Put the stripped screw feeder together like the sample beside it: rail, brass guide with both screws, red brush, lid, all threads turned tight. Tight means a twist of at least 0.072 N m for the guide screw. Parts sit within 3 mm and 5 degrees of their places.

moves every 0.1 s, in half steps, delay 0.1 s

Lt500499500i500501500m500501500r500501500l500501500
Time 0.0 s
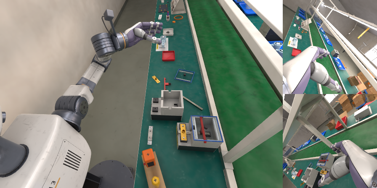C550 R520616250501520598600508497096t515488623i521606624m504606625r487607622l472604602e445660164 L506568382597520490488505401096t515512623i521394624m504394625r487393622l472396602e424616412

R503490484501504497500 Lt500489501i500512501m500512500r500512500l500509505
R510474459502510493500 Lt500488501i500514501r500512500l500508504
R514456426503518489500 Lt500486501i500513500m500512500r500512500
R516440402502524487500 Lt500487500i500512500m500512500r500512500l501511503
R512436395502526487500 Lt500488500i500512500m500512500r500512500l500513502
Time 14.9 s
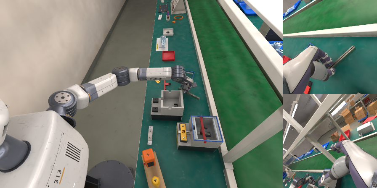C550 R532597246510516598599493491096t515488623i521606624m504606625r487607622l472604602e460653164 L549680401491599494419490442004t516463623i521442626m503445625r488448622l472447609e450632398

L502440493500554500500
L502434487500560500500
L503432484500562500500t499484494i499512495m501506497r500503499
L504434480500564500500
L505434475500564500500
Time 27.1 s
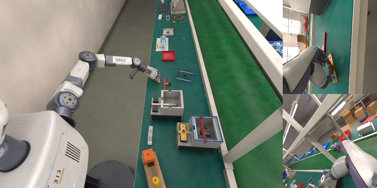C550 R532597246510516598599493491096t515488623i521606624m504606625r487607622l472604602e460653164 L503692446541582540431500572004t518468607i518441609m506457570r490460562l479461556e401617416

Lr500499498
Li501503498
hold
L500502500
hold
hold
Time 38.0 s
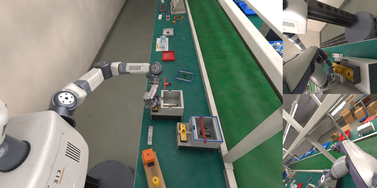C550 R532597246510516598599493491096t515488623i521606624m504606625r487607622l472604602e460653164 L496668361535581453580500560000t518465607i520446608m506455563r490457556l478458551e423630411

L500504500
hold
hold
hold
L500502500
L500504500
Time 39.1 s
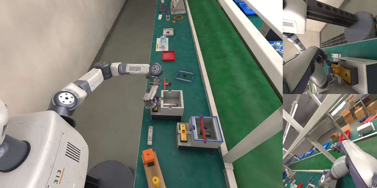C550 R532597246510516598599493491096t515488623i521606624m504606625r487607622l472604602e460653164 L496670362535581453580499560000t518465607i519446608m506455563r490457556l478458551e423631411

Lt500496498i500504498
L500502500t500501500i500501500
Lt500502500i500498500
Lt500505502i500495500
Lt500504500i499492500m500501503r500501502l500501501
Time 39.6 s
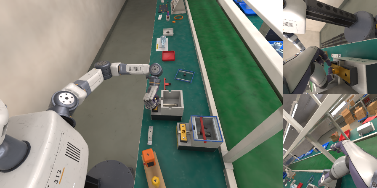C550 R532597246510516598599493491096t515488623i521606624m504606625r487607622l472604602e460653164 L496670362535581453580499560001t518466607i519445609m506455563r490457556l478458551e423631411

Lt500501499i499494499m500501506r501503503l501503503
Lt500499499m500500506r500502506l500501504
Lm500500506r500501504l501501503
Lm500501505r500500503l500499504
Lm500501504r500500502l501501504
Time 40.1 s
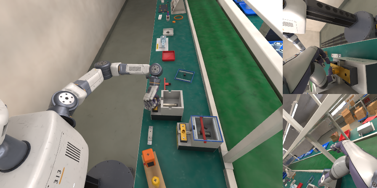C550 R532597246510516598599493491096t515488623i521606624m504606625r487607622l472604602e460653164 L496670362535581453580499560006t518468607i518438608m506456572r490460562l478460556e423631411

L497488497t500502500i500499500m500500502r500500502l501501504
L491468492500498500500m500500501r500500502
L472464478497496499500t500501500m500500501r500500502l500500501
L445484453495494497500r500500502e446470520
L426514428494494496500e437466521
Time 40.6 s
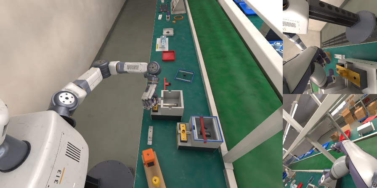C550 R533597246510516598599493491096t515488623i521606624m504606625r487607622l472604602e460653164 L493665359537580453579499561008t518470607i518437608m506457574r490460565l479461559e421629412

L428532408494492496500
L452544400492492494500
L482554392492490494500
L507562401492492494500
L521564417492492496500
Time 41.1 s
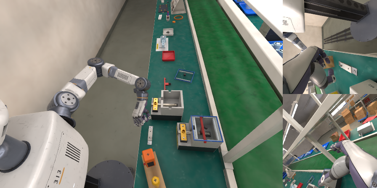C550 R532597246510516598599493491096t515488623i521606624m504606625r487607622l472604602e460653164 L483676334544576452574499567008t518470607i518437608m506457574r490460566l479461560e414630413

L523560442494494496500
L516552465495496497500
L509538482
hold
hold
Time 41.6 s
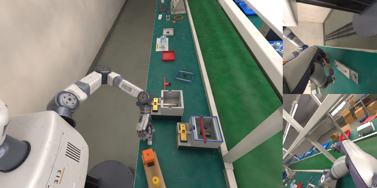C550 R532597246510516598599493491096t515488623i521606624m504606625r487607622l472604602e460653164 L487687325547573451572500569008t518470607i518437608m506457574r490460566l479461560e419639409

hold
L499512503499498498500
L501524502t500495500i500505500
L501528502
L500522500i500505500
Lt500498500i501505500
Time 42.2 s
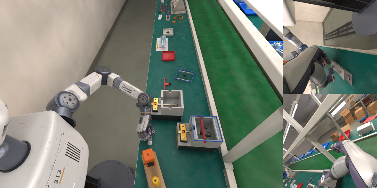C550 R532597246510516598599493491096t515488623i521606624m504606625r487607622l472604602e460653164 L487690325548573451572500570002t518466607i518440608m506457574r490460566l479461560e418640409

Li501505500
L500500500t500498500i501505500
Lt500502500i500501500
Lt500499498i500502498m500500499
Lt501496497i501505497m500500497r500500498l501500498
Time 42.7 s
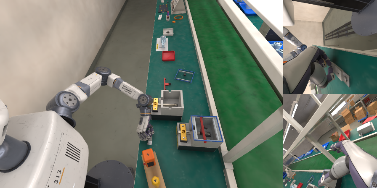C550 R532597246510516598599493491096t515488623i521606624m504606625r487607622l472604602e460653164 L486691325548573451572500570000t518465607i519445608m506457574r490460566l479461560e418640409

Lt501492496i501507496r500500497
Lt501495498i501505498m500500497r500500497l501500497
Lt500497499i500503499m500500497r500500497
L500496500m500500497r500500497l500500497
L500488500m500500497
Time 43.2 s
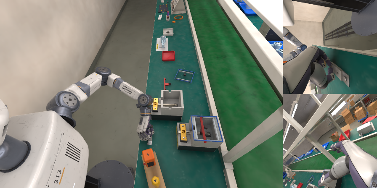C550 R532597246510516598599493491096t515488623i521606624m504606625r487607622l472604602e460653164 L487691325548573451572500570000t518465607i519446608m506456569r490460562l479461556e418640409

L500478500t500496498m500500497r500499498l500499498
L501470502
L504460513
L507448529m500499500r499498499l500499499e494466513
L513436553e489456516
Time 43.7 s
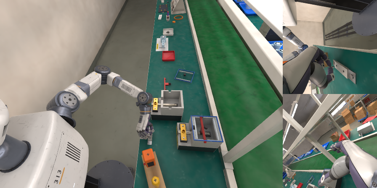C550 R532597246510516598599493491096t515488623i521606624m504606625r487607622l472604602e460653164 L487686326548573451572500570000t517465607i519446608m506456566r490460559l479460554e418638410

L519430578e483452518
L524430599e480456517
L529434613e483458514
L530444617i501504498
L532452622502500499500t501495497i501505497m500500499r500500499l500500499
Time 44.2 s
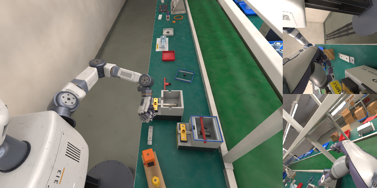C550 R532597246510516598599493491096t515488623i521606624m504606625r487607622l472604602e460653164 L491670345548573451572500570000t517465607i519446608m506456566r490458559l478459553e414628414

L529468619t501494497m500500498r500499498
L529482615t501493497i501506497m500500498l500499499
L524504591t501493496i502507496m500500498l500499499
L516522562t501492496r500500499
L509530533i501507496
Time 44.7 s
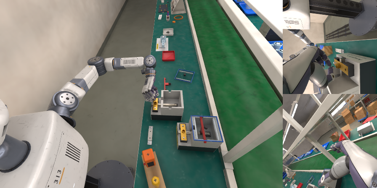C550 R532597246510516598599493491096t515488623i521606624m504606625r487607622l472604602e460653164 L498663373548573451572499570000t518465607i519446608m506456564r490457557l478458552e415625414

Lt500494497i499504497m500499499
Lt500496498i499503498m500499500
Lm500500502r500500501l501501501
L500500500
L500502500m500501502r500500502
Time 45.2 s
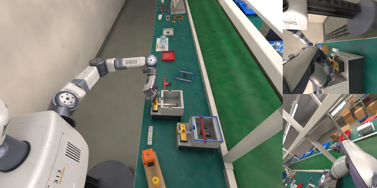C550 R532597246510516598599493491096t515488623i521606624m504606625r487607622l472604602e460653164 L499666377548573451572499570000t517465607i519446608m506455564r490457557l478459552e416627414

L500508500501500502500
L500512500
L500512500
L501508502
L498506501
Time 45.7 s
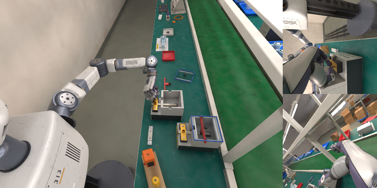C550 R532597246510516598599493491096t515488623i521606624m504606625r487607622l472604602e460653164 L499668377547573451572500570000t517465607i519446608m506456565r490457558l478459552e416627413

L498504501
L500504500
hold
hold
hold
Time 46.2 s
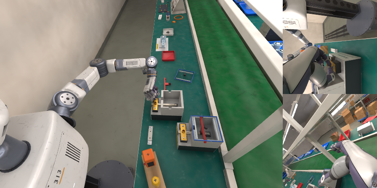C550 R532597246510516598599493491096t515488623i521606624m504606625r487607622l472604602e460653164 L499669377547573451572500570000t517465607i519446608m506456565r490457558l478459552e416628413

hold
L500502500
L500504500
L500506500
hold
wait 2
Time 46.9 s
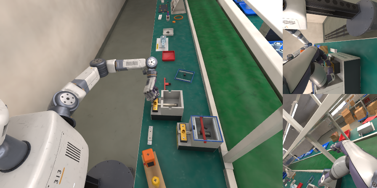C550 R532597246510516598599493491096t515488623i521606624m504606625r487607622l472604602e460653164 L499670377547573451572500570000t517465607i519446608m506456565r490457558l478459552e416628413

Lt500497499i500503499l500500501
Lt500499500i500501500l500500501
L500502500t500501500i500499500l500500499
Lt500504500i500497499l500500499
Lt500506500i500495499
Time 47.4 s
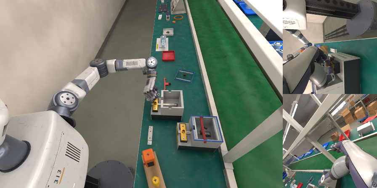C550 R532597246510516598599493491096t515488623i521606624m504606625r487607622l472604602e460653164 L499670377547573451572500570000t517465606i519445608m506456565r490457558l478459552e416628413

Lt500503500i499493500m500500502r500500502l500500502
Lt500499500i499495500m500501505r500502504l500500503
Lt500498500m500500506r500501503l500500503
Lm500500506r500500502l501502505
Lm500500502r500500502l501502503
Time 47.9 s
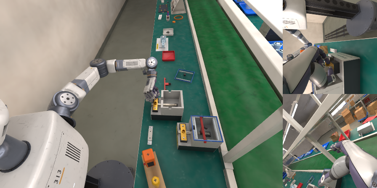C550 R532597246510516598599493491096t515488623i521606624m504606625r487607622l472604602e460653164 L499670377547573451572500570006t517468607i518438608m507456571r490459562l478459555e416628413

L500496500i500501500m500500502r500500502l501501503
L500476500r500500502
L500452500r500500502
L500432500r500501501
L500426500498500501500m500500501r500501501
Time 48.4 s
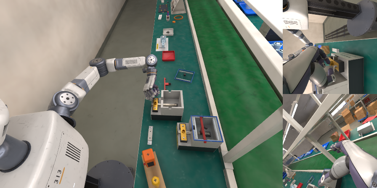C550 R532597246510516598599493491096t515488623i521606624m504606625r487607622l472604602e460653164 L499665377547573452572500570005t517468606i518438608m507457573r490459565l479461559e416627414

L500436500e503480503
L500452500
L500474500
hold
hold
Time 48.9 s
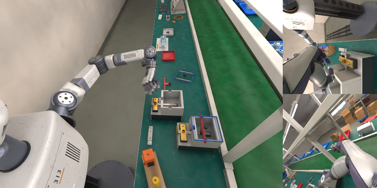C550 R532597246510516598599493491096t515488623i521606624m504606625r487607622l472604602e460653164 L499653377547573451572500570005t517468606i518438608m507457574r490460566l479461559e417623414

L500500500
hold
Lt500501501i500499502
Lt501507508i499490511m499499512r500500504l500501501
Lt501520517i498475517m498490532r499499525l501502514
Lt498536515i501464512m497462546r497474550l499490538
Lt499535507i502472504m498441535r497445549l493458546
Lt498523500i505484499m500450516r499442526l492438527
